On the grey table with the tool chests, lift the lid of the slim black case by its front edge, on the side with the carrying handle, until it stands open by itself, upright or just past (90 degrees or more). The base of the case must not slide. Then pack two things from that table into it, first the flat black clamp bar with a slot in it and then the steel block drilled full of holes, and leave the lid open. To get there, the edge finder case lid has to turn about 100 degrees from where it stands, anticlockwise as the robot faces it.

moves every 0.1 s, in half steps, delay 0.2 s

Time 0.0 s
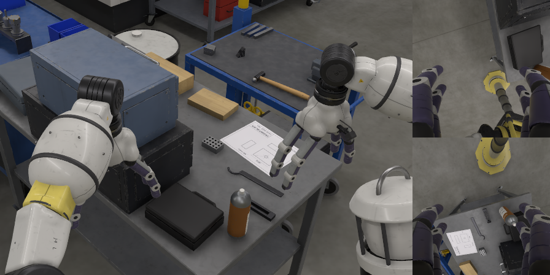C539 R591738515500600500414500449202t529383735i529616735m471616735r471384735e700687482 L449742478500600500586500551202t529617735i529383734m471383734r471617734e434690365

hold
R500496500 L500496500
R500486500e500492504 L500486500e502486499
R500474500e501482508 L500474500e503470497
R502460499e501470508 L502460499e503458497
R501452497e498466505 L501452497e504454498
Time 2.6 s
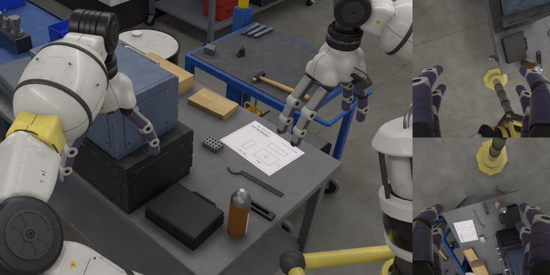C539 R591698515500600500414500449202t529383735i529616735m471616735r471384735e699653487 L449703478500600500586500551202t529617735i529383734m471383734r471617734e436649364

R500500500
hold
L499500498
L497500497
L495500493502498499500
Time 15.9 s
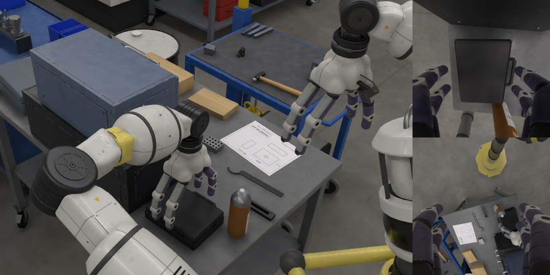C539 R593698507500600500414500449202t529383735i529616735m471616735r471384735e703647482 L498797528497600497563504577181t529604735i529396735m471396735r471604735e434687436

L500520500
L502508499
L500504500
hold
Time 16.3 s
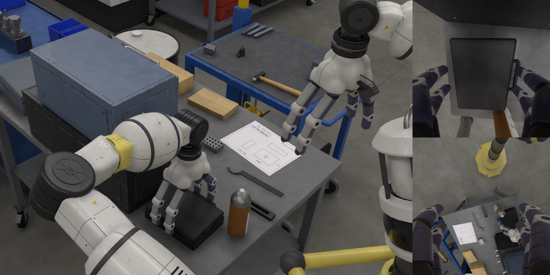C539 R593698507500600500414500449202t529383735i529616735m471616735r471384735e703647482 L498803527497600497563504577181t529604735i529396735m471396735r471604735e432693438

L500500500t500492500i500506500m500506500r500494500
Lt500486500i500512500m500512500r500488500
Li500512500m500512500r500488500
Li500512500m500512500r500488500
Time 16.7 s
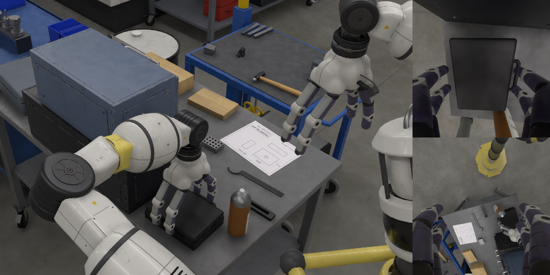C539 R593698507500600500414500449202t529383735i529616735m471616735r471384735e703647482 L498803528498600497563504577173t529599735i529400735m471400735r471600735e432693437

Lt500506501i500502501m500502501r500498501
Lt500502501i500507502m500507502r500493502
Lt500496501i500514502m500514502r500486502
Lt500492501i500515502m500515502r500484502
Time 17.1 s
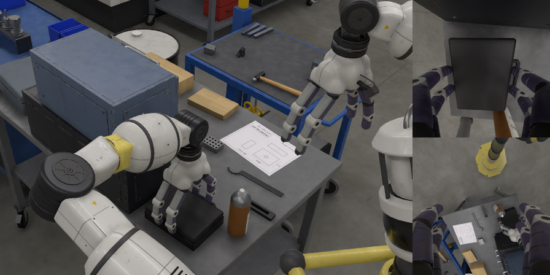C539 R593698507500600500414500449202t529383735i529616735m471616735r471384735e703647482 L498803527498600497563504577161t529595735i529408735m471409735r471592735e432693437

Lt500494501
Lr500484502
hold
L500500500
L500498500502500499500
L499498498503500497500
L499496498505500496500
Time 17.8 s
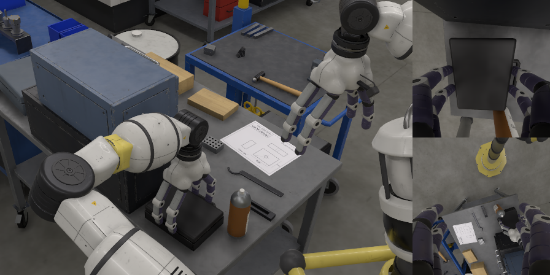C539 R593698507500600500414500449202t529383735i529616735m471616735r471384735e703647482 L498803527498600497563504577156t529592736i529411736m471411736r471592735e432693437

L498494496507500495500
L496490495511500491500
L495486493516500487500
L492484491521500482500
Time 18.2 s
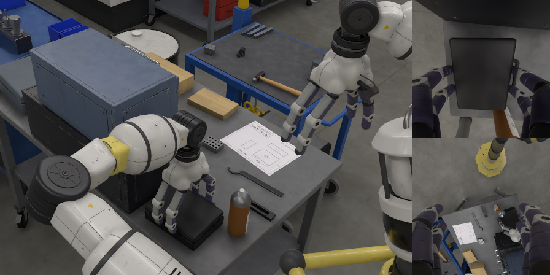C539 R593698507500600500414500449202t529383735i529616735m471616735r471384735e703647482 L498803527499600500563501578155t529592736i529411736m471411736r471592735e430693435

L488480488525498478500
L487478484529498476500
L485478480530500474500
L484480479530500474500
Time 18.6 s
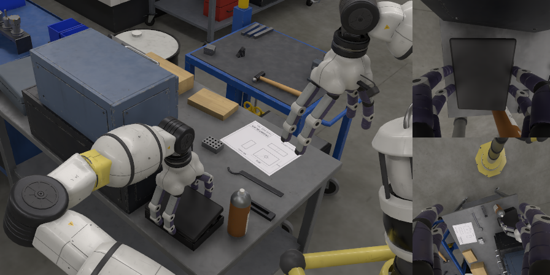C539 R593698507500600500414500449202t529383735i529616735m471616735r471384735e704647482 L497799526510599513562483577155t529592736i529411736m471412736r471592735e419698421

L482482479530500474500
L482484479530500474500
L481484478532500473500
L481488476532500473500
